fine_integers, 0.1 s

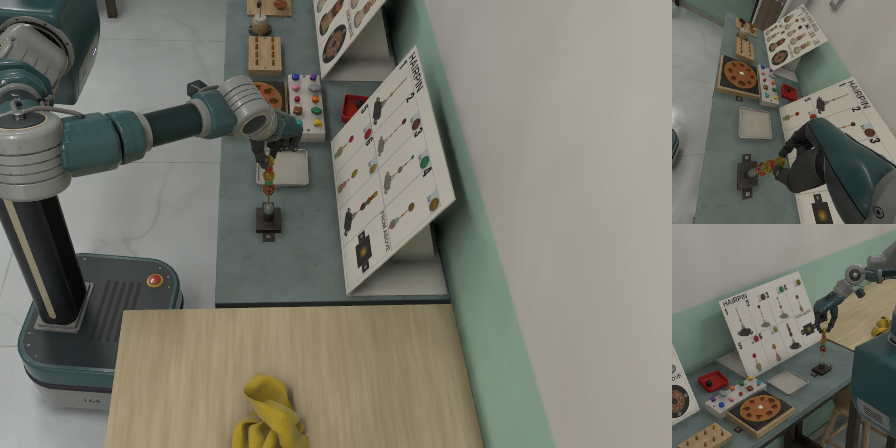R 473 -162 177, -1 -1 -100, 46 89 -1, 4, tips 15 34 124, 16 61 125, 6 45 62, -10 43 56, -22 42 51. Base. Camera 560 -1099 1069, 4 66 -75, 100 4 8
47327,-16212,17668,-7338,-30435,158,415,1460,3414,12396,1550,6119,12477,645,4539,6216,-999,4268,5569,-2201,4218,5073,0,0,0

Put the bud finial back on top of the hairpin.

47474,-16081,17634,-6392,-30674,99,493,1457,3312,12395,1549,6216,12476,642,4549,6222,-1011,4292,5561,-2133,4132,5134,-6,-6,1
